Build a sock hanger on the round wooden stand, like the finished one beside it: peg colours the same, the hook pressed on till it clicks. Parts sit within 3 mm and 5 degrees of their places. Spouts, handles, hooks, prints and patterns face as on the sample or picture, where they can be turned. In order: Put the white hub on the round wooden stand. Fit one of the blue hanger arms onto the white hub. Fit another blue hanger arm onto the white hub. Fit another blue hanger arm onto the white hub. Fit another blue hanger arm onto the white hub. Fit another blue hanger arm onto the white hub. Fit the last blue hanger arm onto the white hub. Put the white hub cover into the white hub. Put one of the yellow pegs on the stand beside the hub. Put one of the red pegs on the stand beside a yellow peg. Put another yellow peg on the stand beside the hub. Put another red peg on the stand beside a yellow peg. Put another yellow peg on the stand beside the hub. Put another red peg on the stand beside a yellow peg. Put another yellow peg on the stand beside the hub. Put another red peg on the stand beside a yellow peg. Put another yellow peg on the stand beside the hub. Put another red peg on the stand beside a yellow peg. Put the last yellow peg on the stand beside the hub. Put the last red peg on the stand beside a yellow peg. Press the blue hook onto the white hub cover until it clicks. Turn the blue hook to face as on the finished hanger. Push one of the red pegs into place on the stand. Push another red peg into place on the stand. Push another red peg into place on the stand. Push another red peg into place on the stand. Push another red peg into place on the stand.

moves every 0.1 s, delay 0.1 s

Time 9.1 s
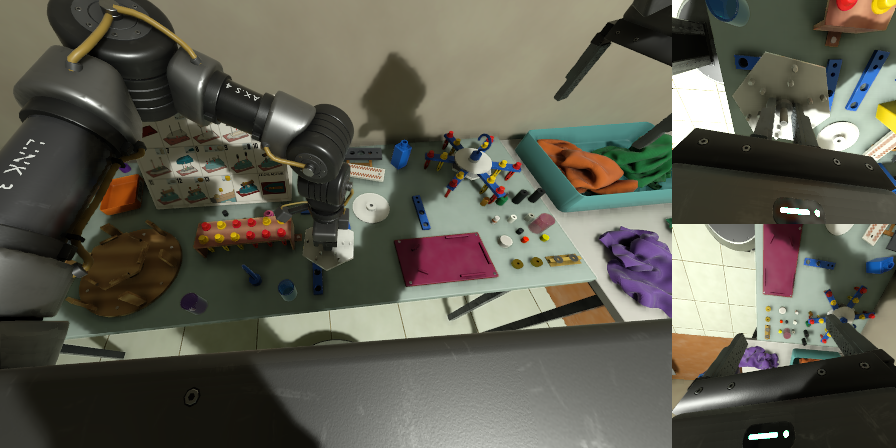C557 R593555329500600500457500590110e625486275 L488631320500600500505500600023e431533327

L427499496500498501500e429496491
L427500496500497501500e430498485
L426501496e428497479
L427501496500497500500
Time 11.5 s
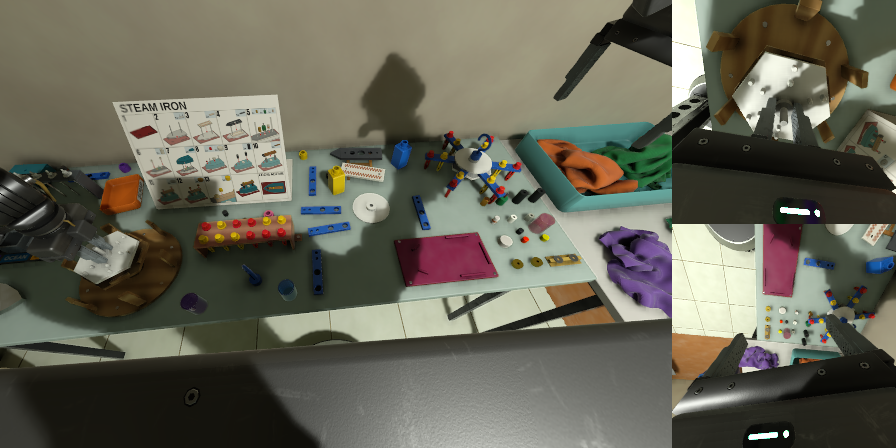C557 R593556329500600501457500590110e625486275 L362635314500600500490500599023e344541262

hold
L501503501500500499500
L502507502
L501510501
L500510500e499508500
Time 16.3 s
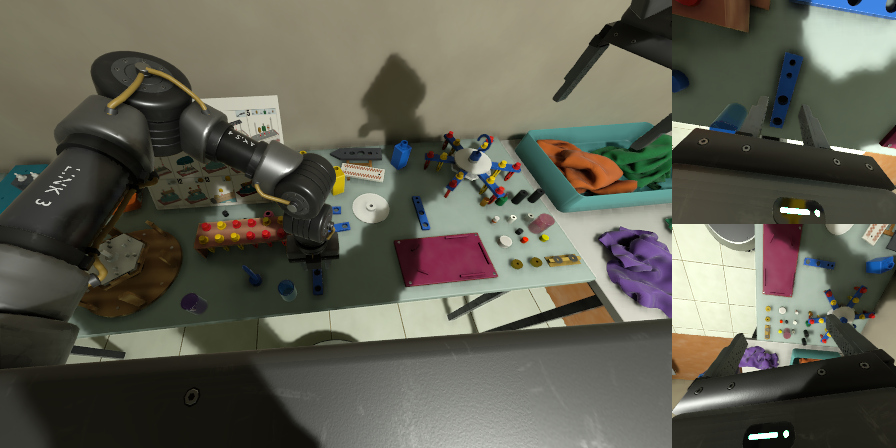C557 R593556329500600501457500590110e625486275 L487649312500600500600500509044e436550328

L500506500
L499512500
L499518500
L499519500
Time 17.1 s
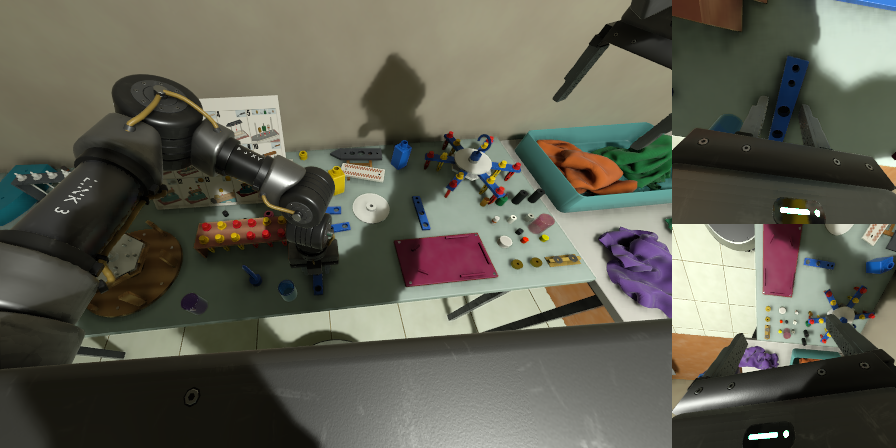C557 R593556329500600501457500590110e625486275 L486658312500600500600500509044e437557328

hold
L500500500500501500471
hold
hold
hold
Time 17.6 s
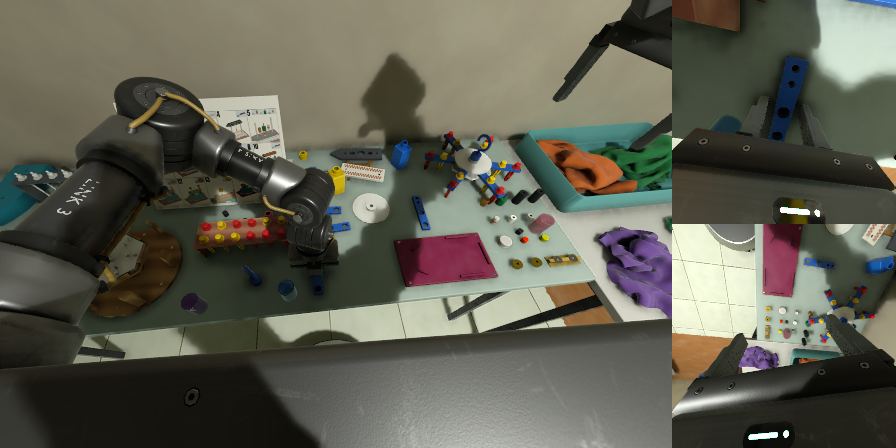C557 R593556329500600501457500590110e625486275 L486658312500600500600500508044e437557328

hold
hold
hold
hold
hold
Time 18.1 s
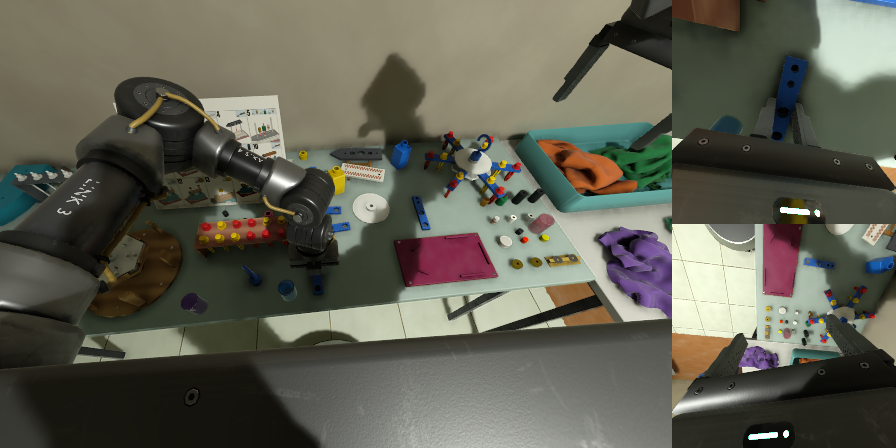C557 R593556329500600501457500590110e625486275 L486658312500600500600500508023e437557328

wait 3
L500490499e501487501
L499478500500499500500e500479501
L494464501500496500500
L486457502500491500500
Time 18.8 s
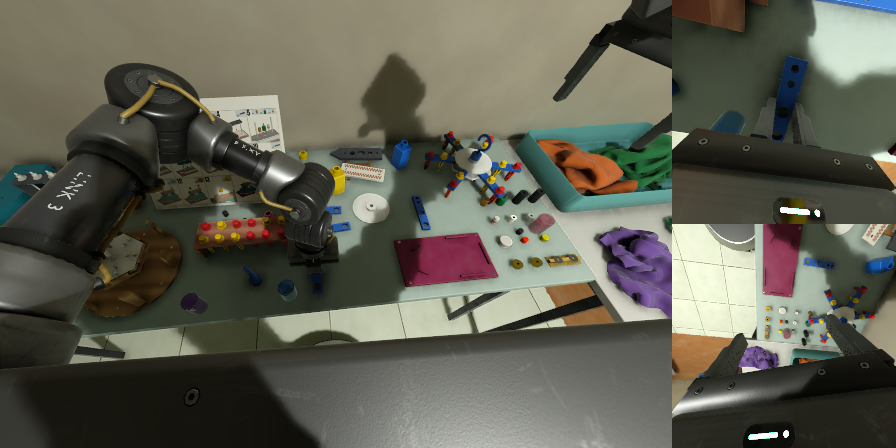C557 R593556329500600500457500590110e625486275 L486651312500600500600500510023e436551328

L472455505500482500500
L460459507500474500500
L457469508500472500500
L458479508500473500500
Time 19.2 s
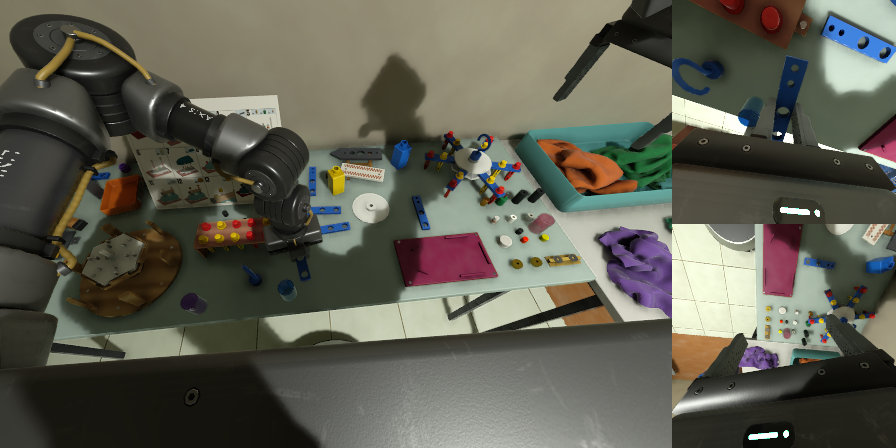C557 R593556329500600501457500590110e625486275 L473635314501600500592499538023e420538327

L457489508499472501500e455488489
L452496509499468501500e451493486
L445499510500464501500
L439499511500461500500
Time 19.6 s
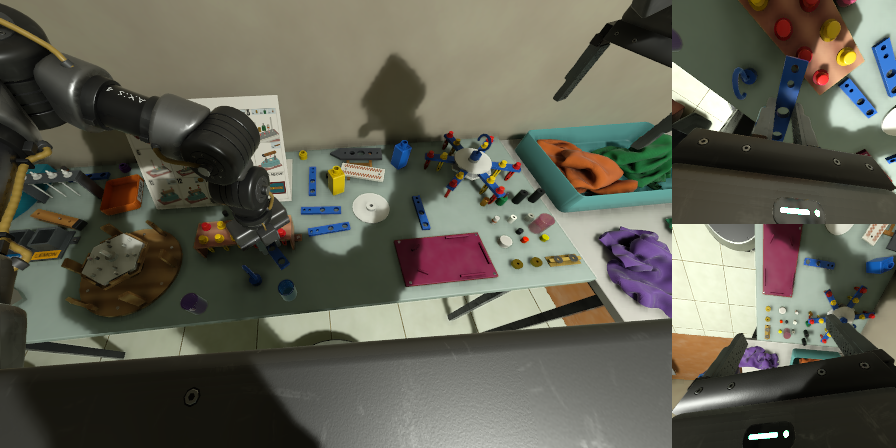C557 R593556329500600500457500590110e625486275 L455632318500600500569500572023e401535321

L436499511500459500500
L436499512500458500500
L436500512500458501500e448500465
L436499512500459501500e452500463
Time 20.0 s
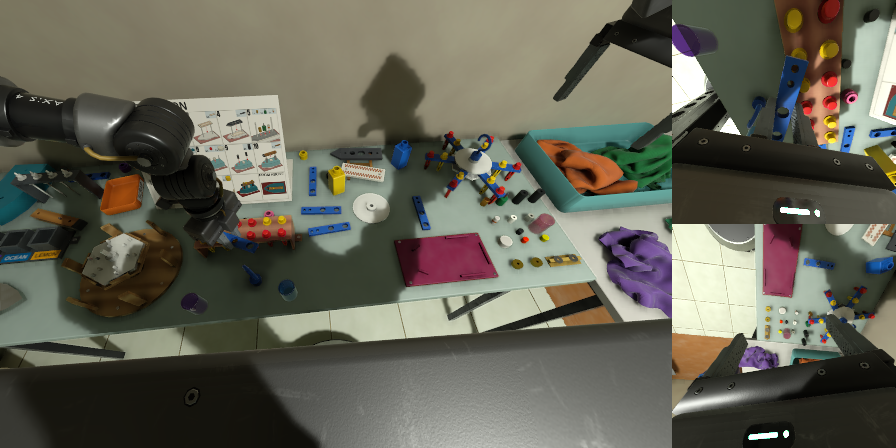C557 R593556329500600501457500590110e625486275 L431632323500600500521500598023e378536309

L437499512500459501500e455502462
L437499511500459500500e462504463
L436500512500458500500e465504463
L436499512500458501500e472503467
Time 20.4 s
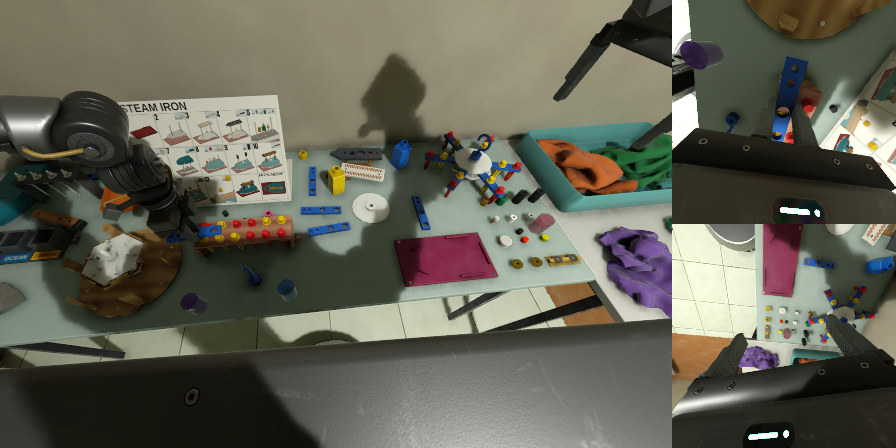C557 R593556329500600501457500590110e625486275 L406632327501600499466501594023e362537294

L437499512500458501500e476505470
L438499512500459501500e480505473
L440500511501461501500e485505478
L446503510500465501500e489505484
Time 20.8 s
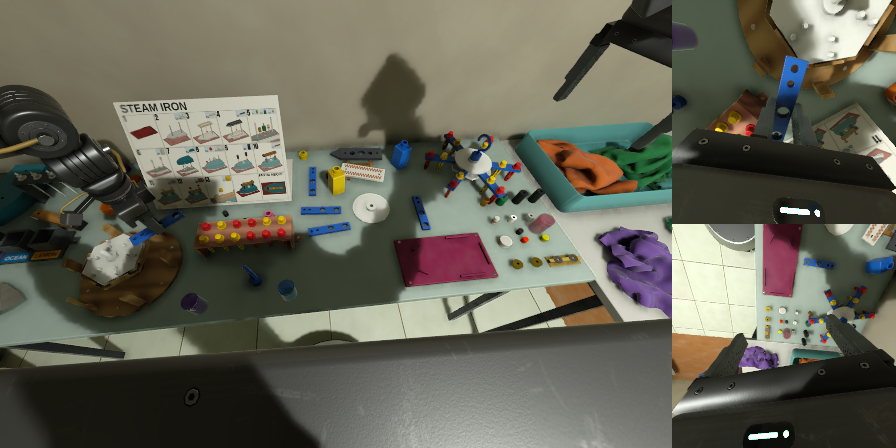C557 R593556329500600500457500590110e625486275 L383631332500600499422501563023e354539284

L460506508500474501500
L475509505500484500500
L489508502
L497504501
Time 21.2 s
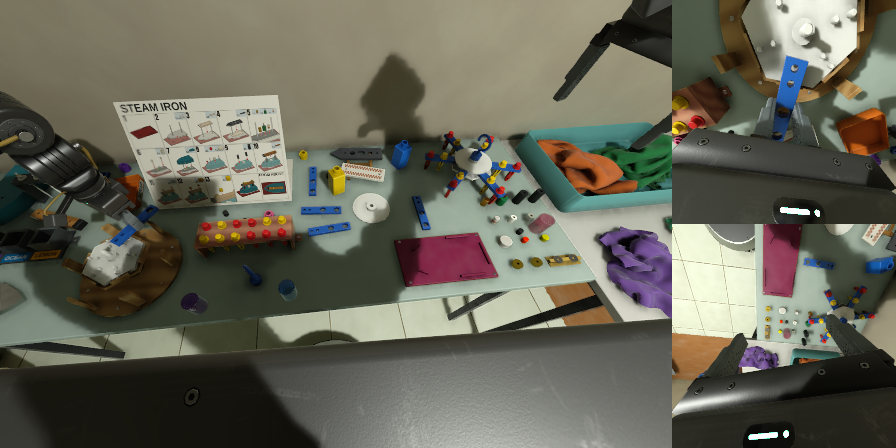C557 R593556329500600501457500590110e625486275 L371634334500600499409501541023e352541281

L501501500500500501500
hold
hold
hold
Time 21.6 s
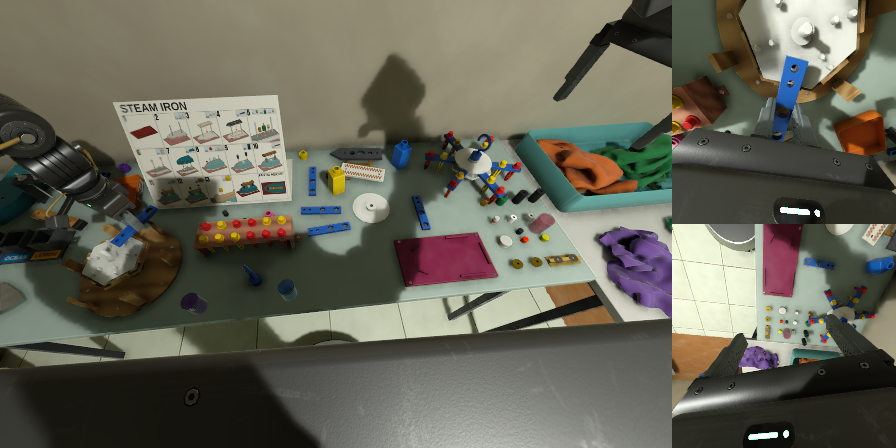C557 R593556329500600501457500590110e625486275 L371635334500600499409500541023e353542282

hold
L500505500501500499500
L500509500
L500512500
L500510501
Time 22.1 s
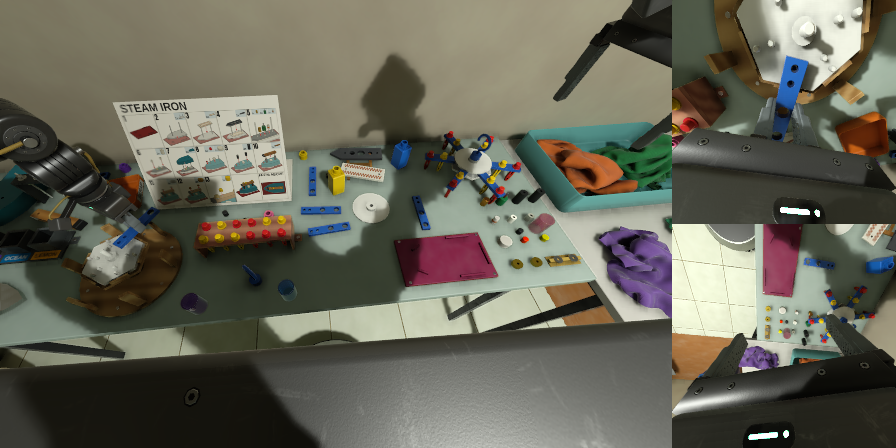C557 R593556329500600501457500590110e625486275 L371638334501600500409500541023e352543282

L500507500
hold
hold
hold
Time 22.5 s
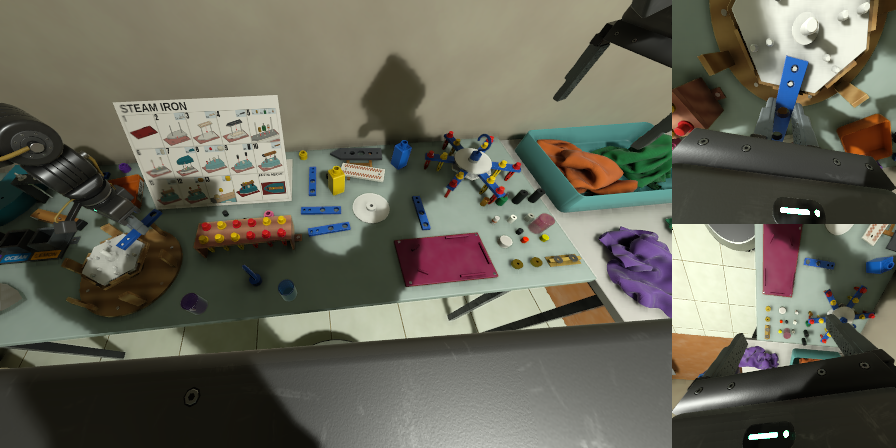C557 R593556329500600501457500590110e625486275 L371639334500600500409500541023e352544282

hold
L500501500500500500521
hold
hold
hold
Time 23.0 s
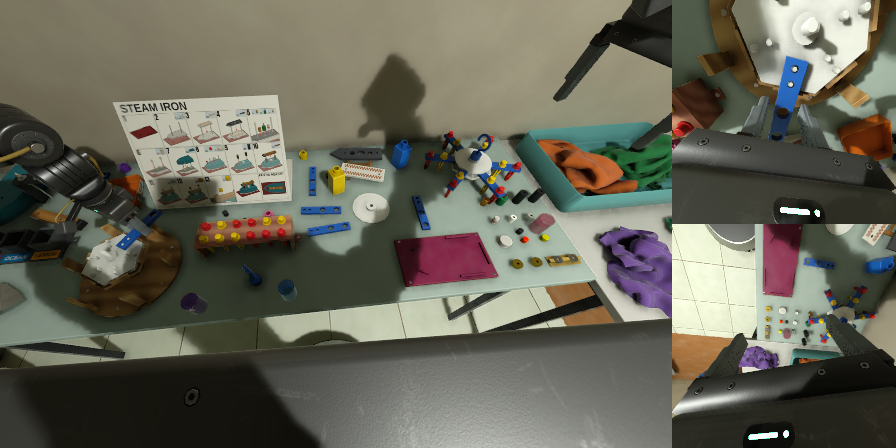C557 R593556329500600500457500590110e625486275 L371639334500600500409500541044e353544282

hold
hold
L502490500
L505482501500501500500
L518478505500505500500
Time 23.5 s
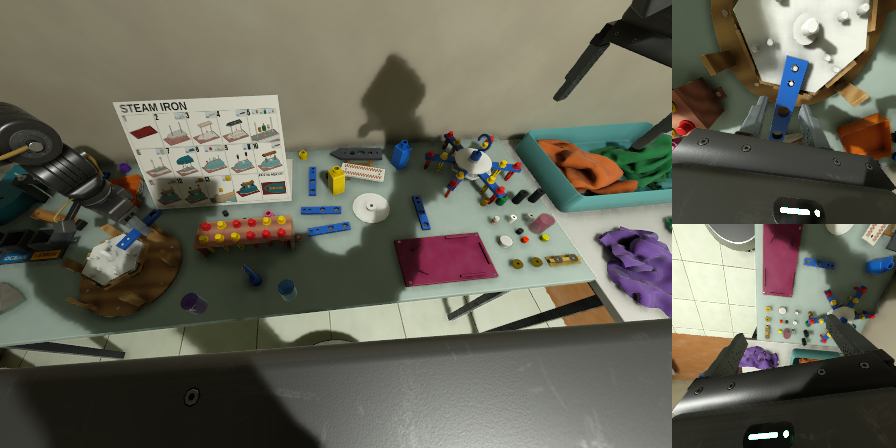C557 R593556329500600501457500590110e625486275 L372635334500600500409500541044e352543282

L533483508500509500500e511487515
L552489513500514500500
L564496515500518500500
L571499517500520500500
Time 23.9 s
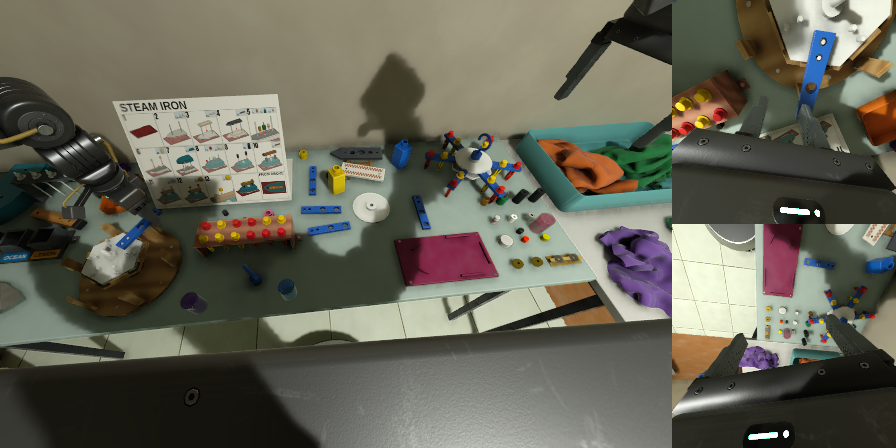C557 R593555329500600501457500590110e625486275 L389631339500600501417500555044e359538291

L573501517500520500500e541496545
L573501518500520500500
L573502517500520500500
L574502518500521500500
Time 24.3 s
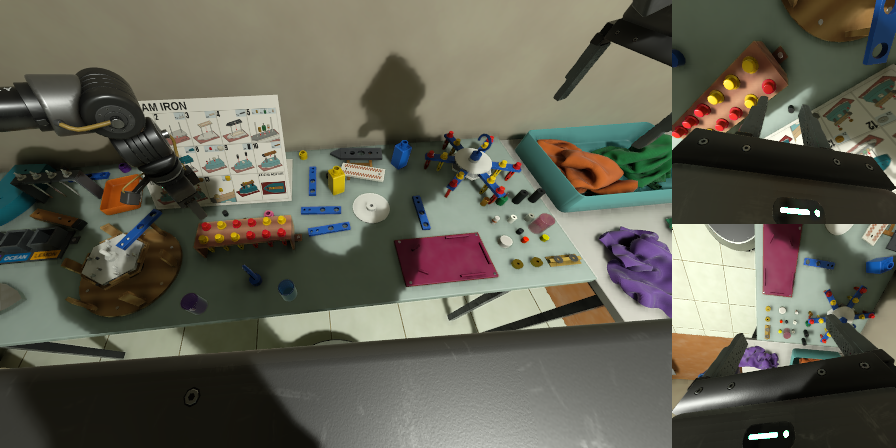C557 R593556329500600501457500590110e625486275 L420632346500600500437500578044e376538308

L573501518500521500500e557499537
L572501517500520499500e561497533
L572501517500520499500e563499529
L572502518500520500500e565501525
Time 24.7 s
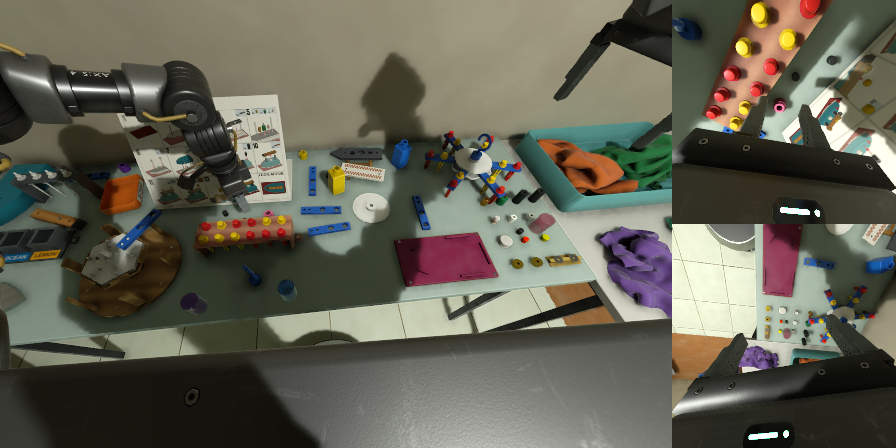C557 R593556329500600501457500590110e625486275 L448632352500600500461500592044e399537321

L572505517500520500500
L571512517501520500500
L570520516501519499500
L561527515501517500500
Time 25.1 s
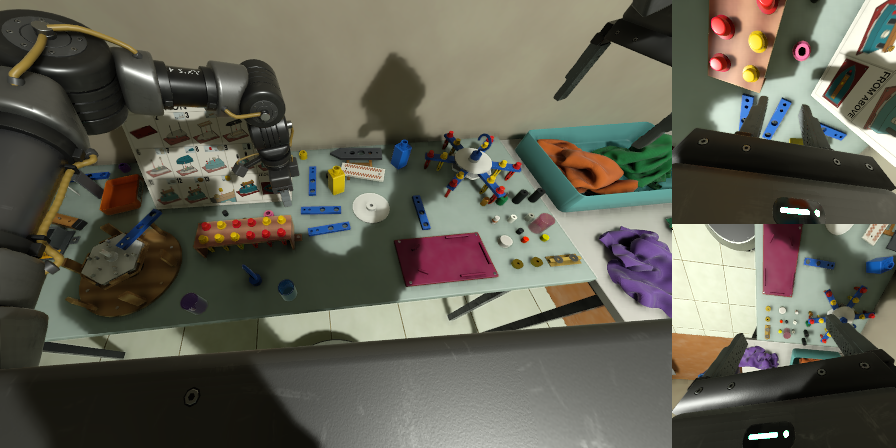C557 R593556329500600501457500590110e625486275 L475638359500600500485500599044e425541327

L552530513500514500500
L535528509500510500500
L519522505501506499500
L505514502
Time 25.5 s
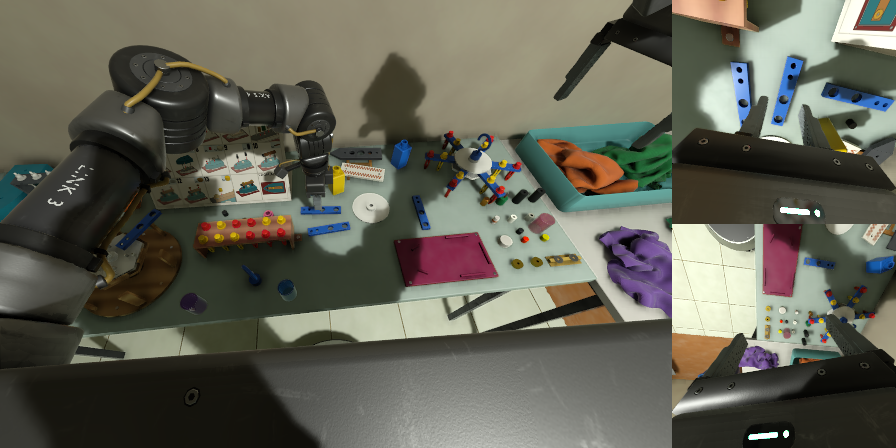C557 R593556329500600501457500590110e624486275 L487647362500600499498501600044e443550328

L500505501
hold
hold
L500500500
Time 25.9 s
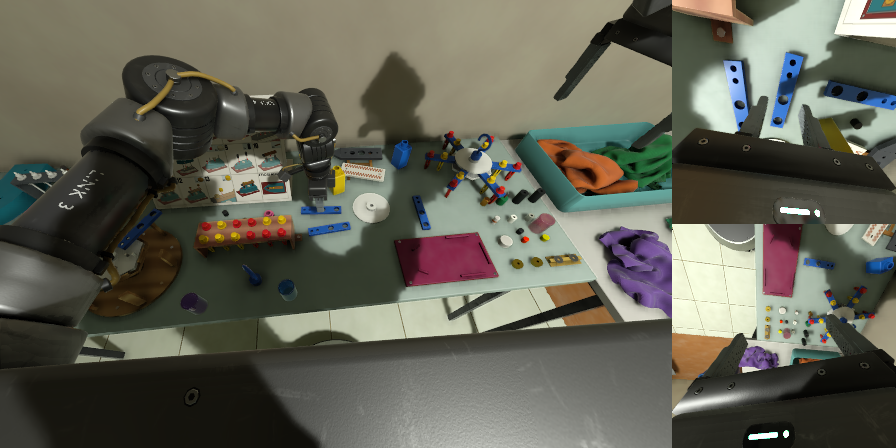C557 R593555329500600501457500590110e625486275 L488648362501600500498500600044e444551328

hold
hold
hold
hold
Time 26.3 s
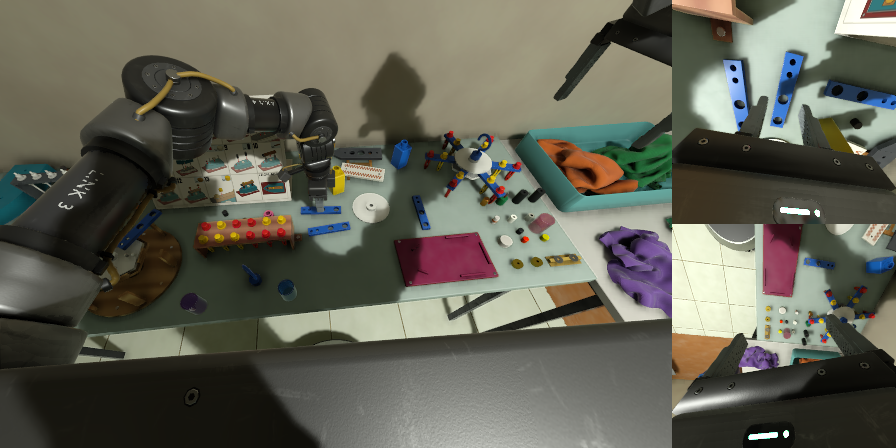C557 R593556329500600501457500590110e625486275 L488648362501600500498500600044e444551328

L500506500499500501500
L500513500e508506498
L500519499
L499519500
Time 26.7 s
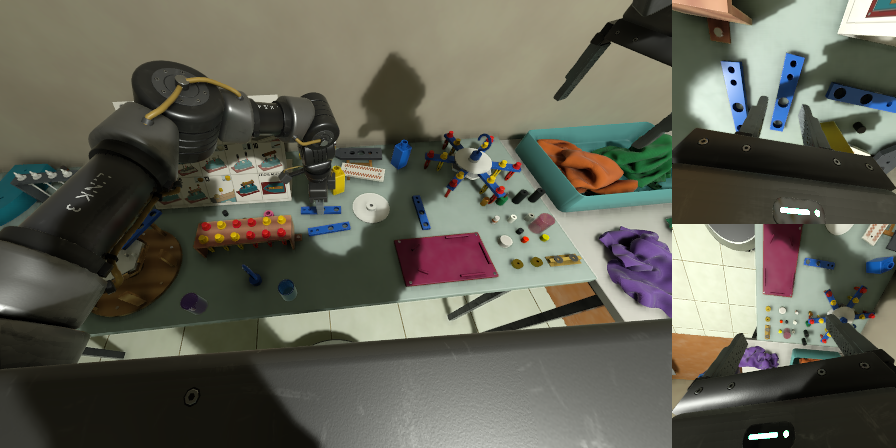C557 R593556329500600501457500590110e625486275 L488652362500600500498500600044e446553327

L499517499
L500512500
L500506500
hold
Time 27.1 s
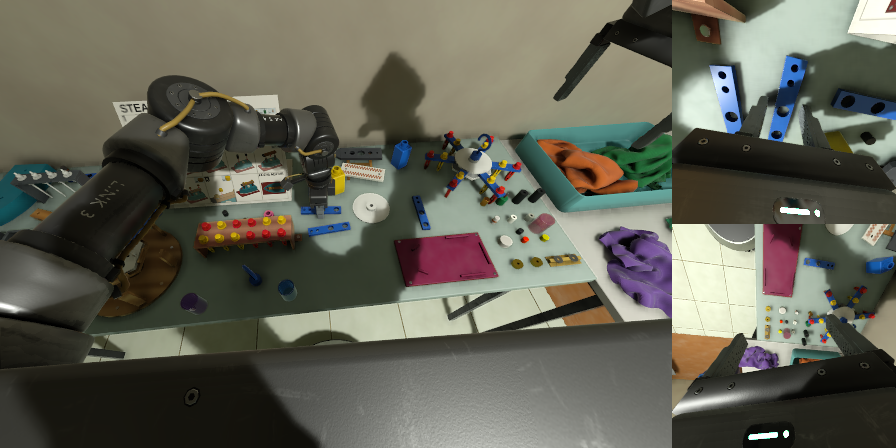C557 R593556329500600501457500590110e625486275 L488657362500600499498501600044e447557327

hold
hold
L500500500500500500471
hold
L500500500
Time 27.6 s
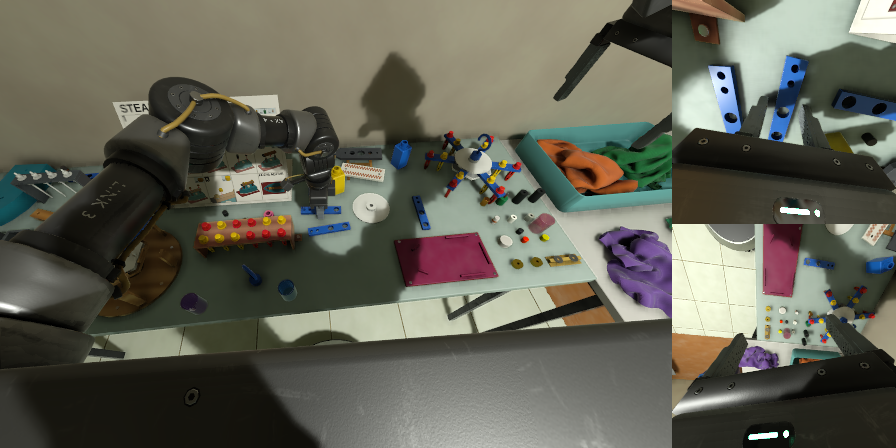C557 R593556329500600501457500590110e625486275 L488657362500600500498500600036e447557327

hold
hold
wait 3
L500489500
L498478499500499500500
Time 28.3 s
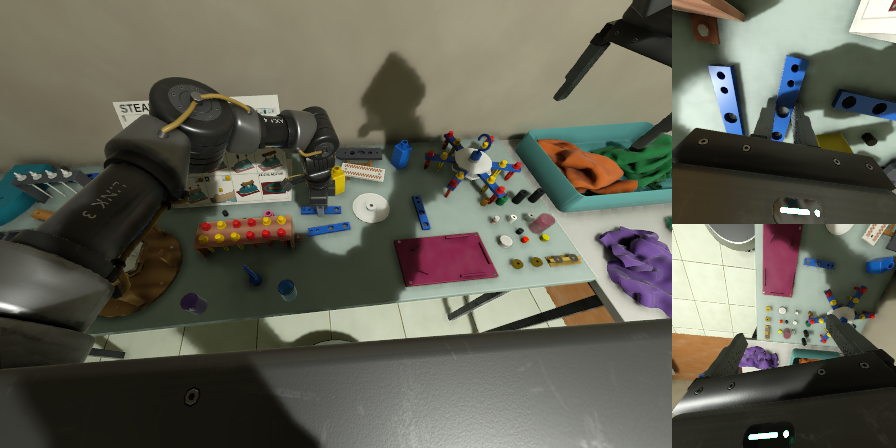C557 R593556329500600500457500590110e625486275 L488657362500600499498501600023e447557327

L491464498500496500500
L480457495500491500500
L464456492500484500500
L449461488499477500500e442471498
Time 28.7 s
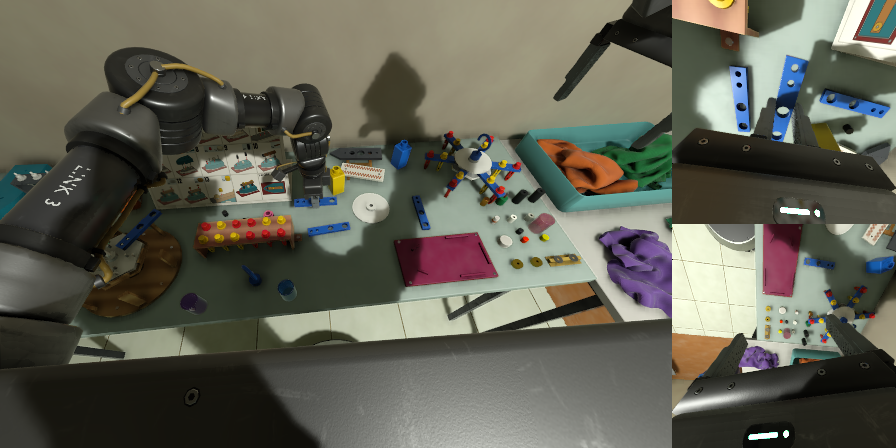C557 R593556329500600500457500590110e625486275 L481642360500600500487500599023e435546328

L437470486499472500500e432477493
L431478485499469500500e430486489
L430488484499468500500e428494484
L429494484500468500500e433496480
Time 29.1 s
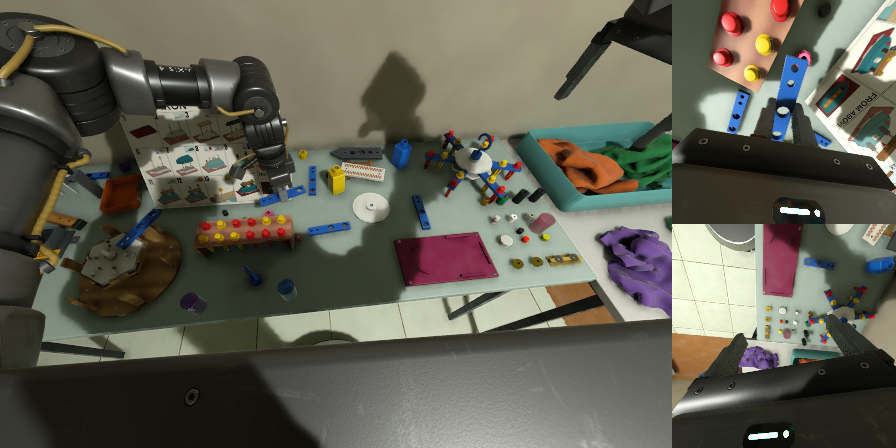C557 R593556329500600501457500590110e625486275 L456632355500600500451500587023e409540325

L428499484500468500500e438492476
L428498484500468500500e443492473
L429499484499468500500e445496470
L429499484499468500500e447501467
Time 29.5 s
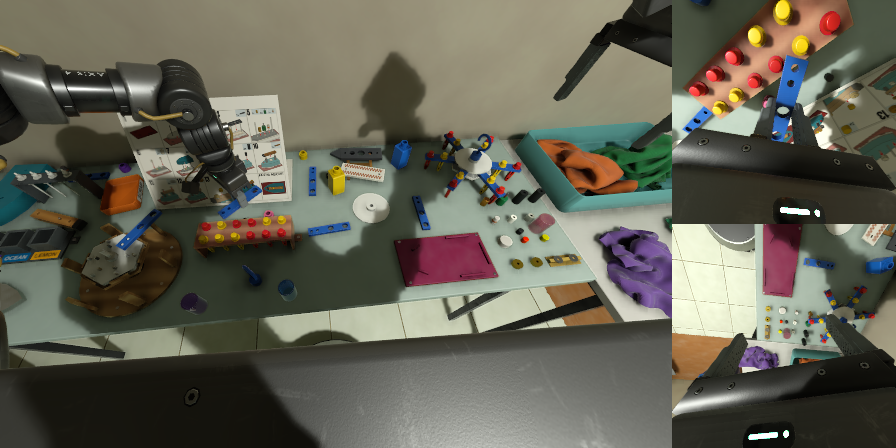C557 R593556329500600500457500590110e625486275 L429632349500600500419500559023e386537314

L429500484500468500500e448503463
L429500484500468501500e451504461
L429499484500468501500e457504461
L429499485500468500500e461504460
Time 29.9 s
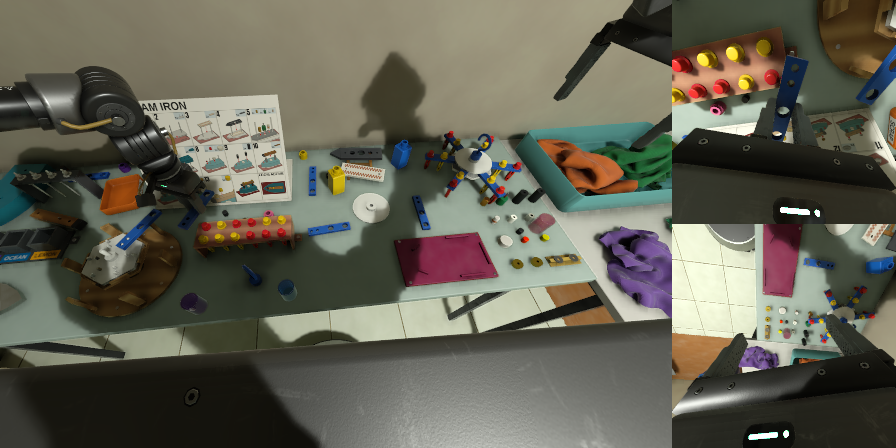C557 R593556329500600501457500590110e625486275 L402632343500600500402500520023e367539300

L429499484500468500500e465505460
L430499484500468500500e471504463
L429499484500468501500
L430499485500468501500
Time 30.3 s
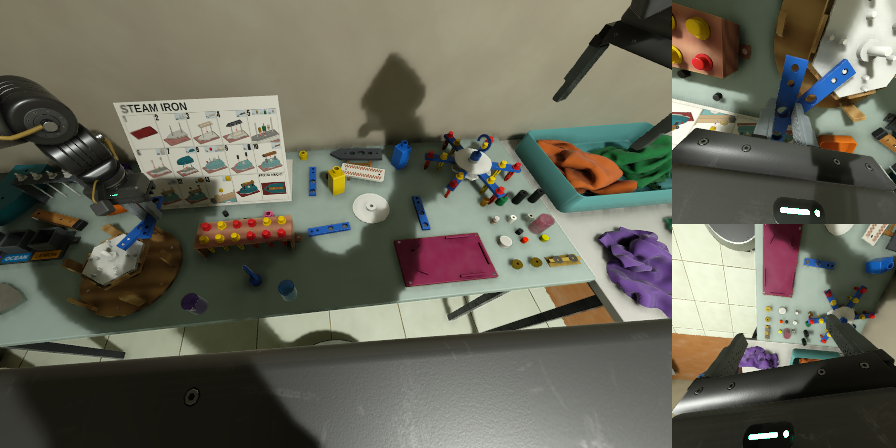C557 R593556329500600501457500590110e625486275 L375632338501600500403501477023e355541285

L434501486500470501500
L443502487500474501500
L459506491500481501500
L475509494500488500500
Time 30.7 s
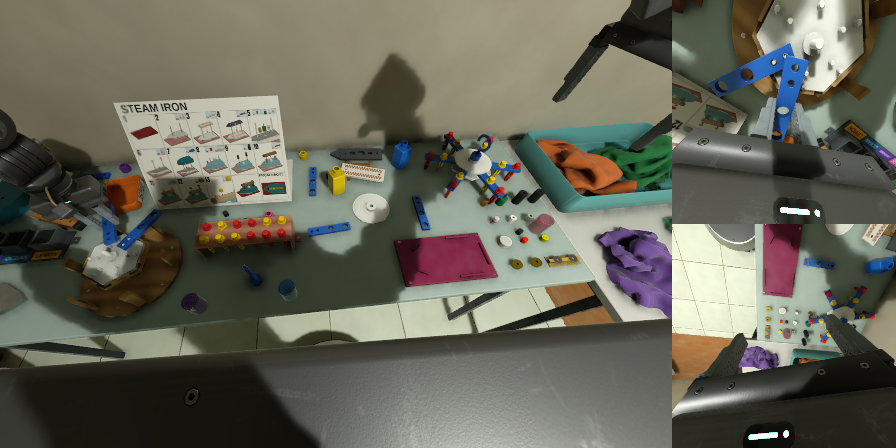C557 R593556329500600501457500590110e625486275 L353633333500600500417500445023e349544276

L489508498
L496505500
L500501501500500501500
L500500500
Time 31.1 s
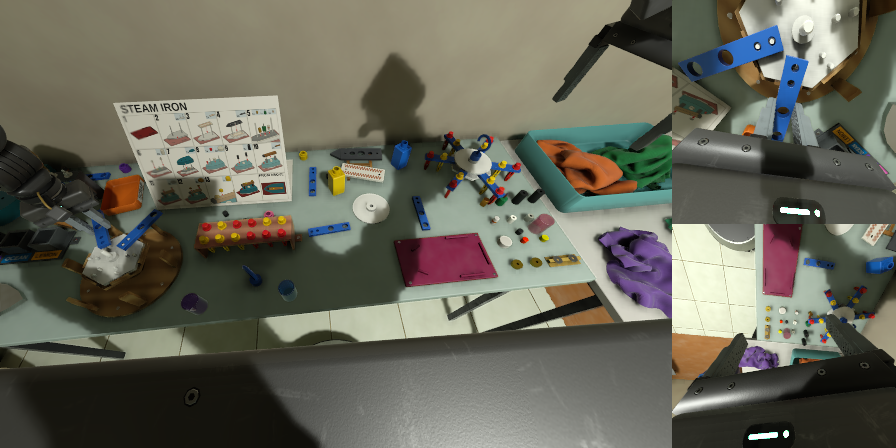C557 R593556329500600501457500590110e625486275 L349635332500600500419500441023e349545276

hold
hold
hold
L501504500
L500508499501500499500
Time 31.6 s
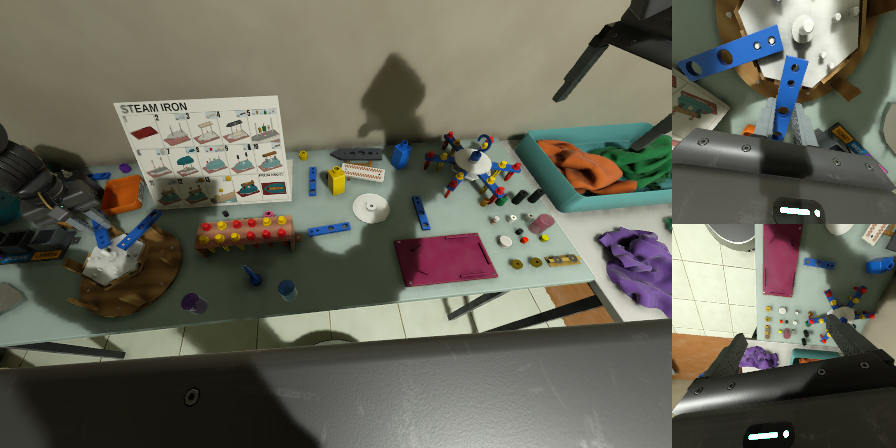C557 R593556329500600501457500590110e625486275 L349635332500600500419500441023e349545276

L500511499
L500511499
hold
L500503500
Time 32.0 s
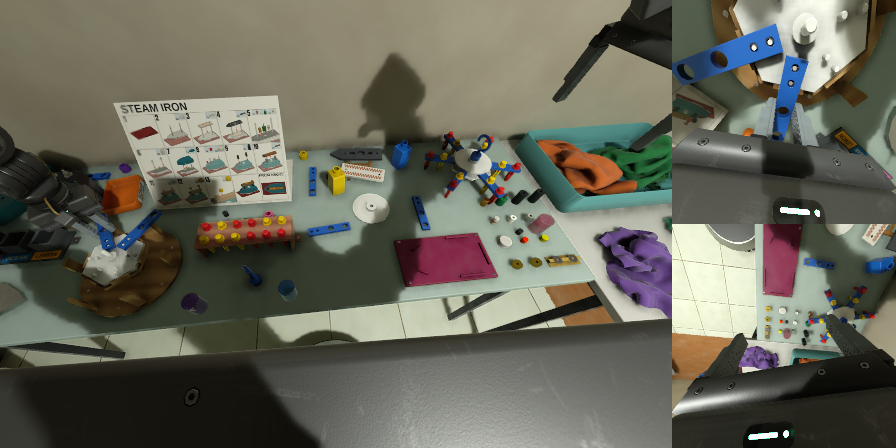C557 R593556329500600501457500590110e625486275 L350639332501600500419501441023e349547275

hold
hold
hold
L500500500500500500521
hold
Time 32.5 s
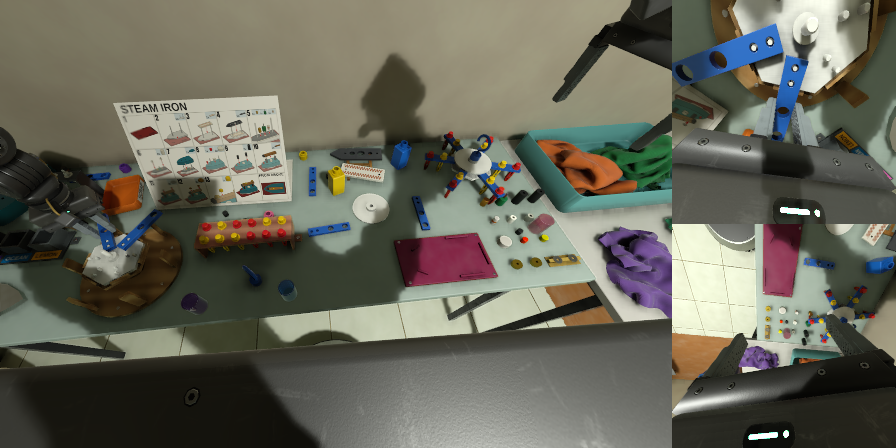C557 R593556329500600501457500590110e625486275 L349639332501600500419501441023e349547276

hold
hold
hold
hold
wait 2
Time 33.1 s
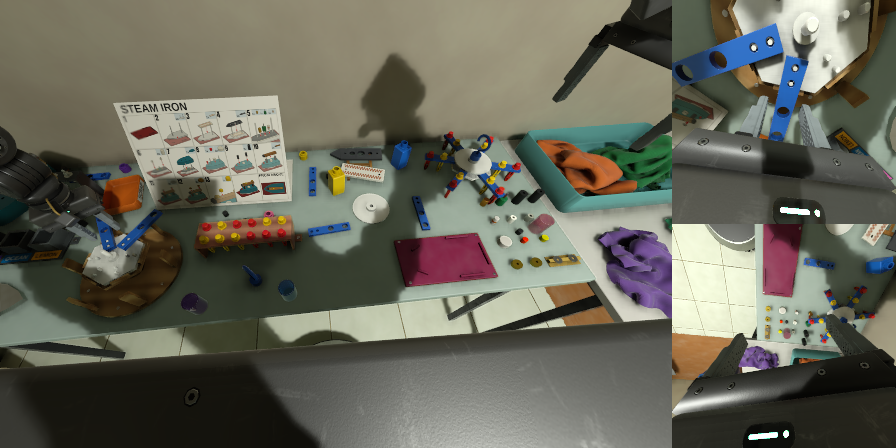C557 R593556329500600501457500590110e625486275 L350639332501600500419501441044e349547276

L501491500500501500500
L504483500500504500500e500489498
L515479501500515500500e501486500
L527483502500527500500e503488504
L536488504500537500500e505489508
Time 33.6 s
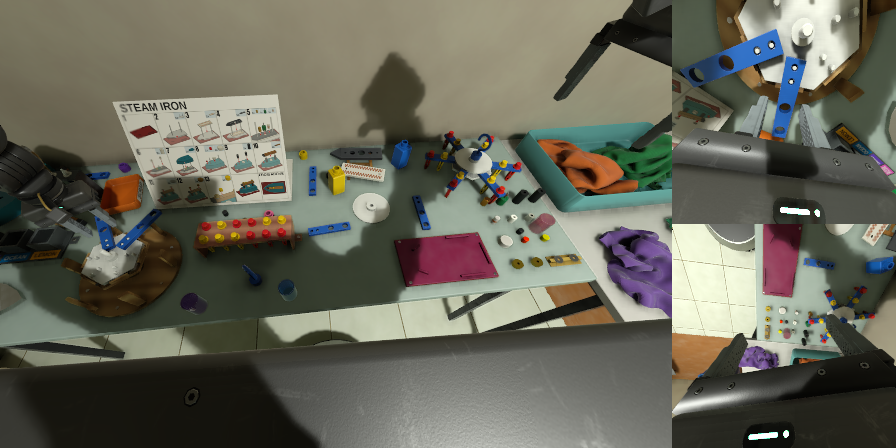C557 R593555329500600500457500590110e625486275 L353633332501600500413501451044e349542275

L540494504500541500500
L541499504500542500500
L542500504500543500500
L542500504500543500500
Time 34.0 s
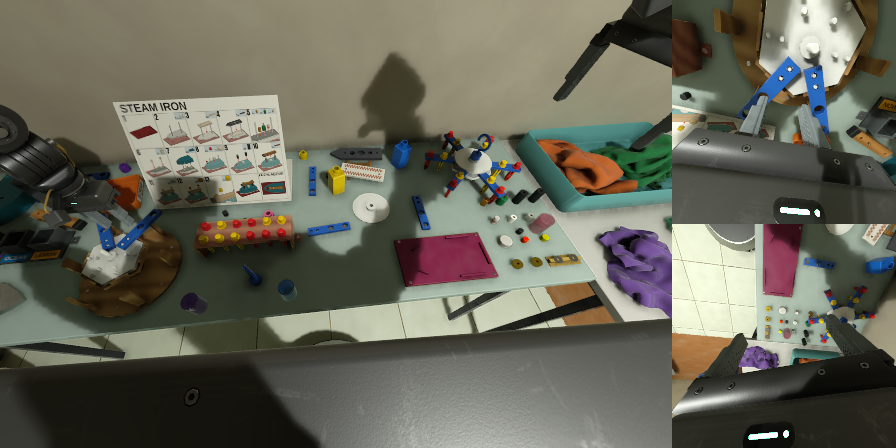C557 R593556329500600500457500590110e625486275 L368631334500600500400500503044e352540280

L542500504500542500500
L542500503500542500500e514492520
L542501503500542500500
L541500504500543500500
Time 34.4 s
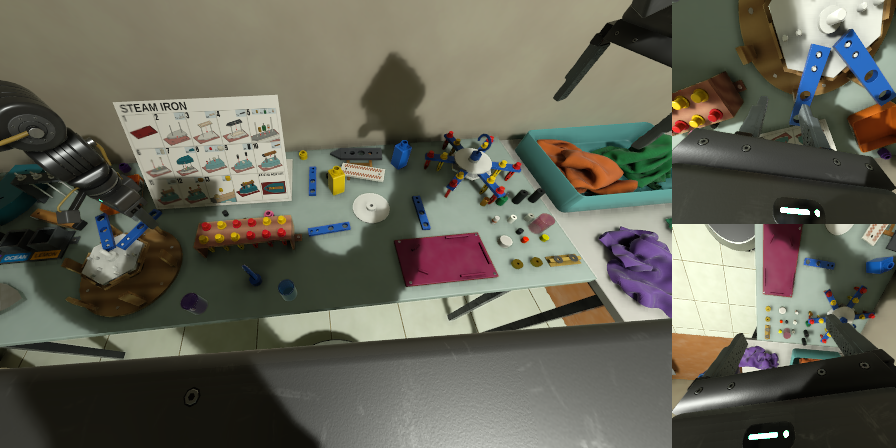C557 R593556329500600501457500590110e625486275 L384631335500600500417500556044e357538288

L542500504500543500500
L541500504500542500500
L542500504500543500500e522493524
L541500504500542500500e524492524
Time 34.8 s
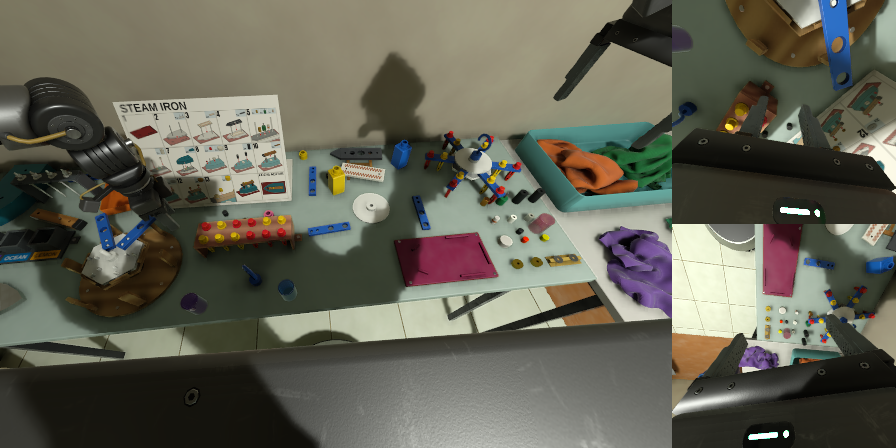C557 R593556329500600501457500590110e625486275 L400631336500600500461500592044e364536297

L542500504500543500500e525494524
L542500503500543500500e527495524
L542501503500543499500e528496523
L541501504500542499500e531496523
